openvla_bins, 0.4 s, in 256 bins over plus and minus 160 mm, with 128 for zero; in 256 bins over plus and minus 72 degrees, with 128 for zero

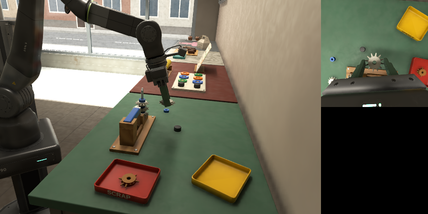R 22 -25 781, 25 90 37, -1 38 -92, 54. Base. Camera 1277, 4 -92 -38

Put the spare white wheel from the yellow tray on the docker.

85 88 172 128 123 126 112 128 128 128
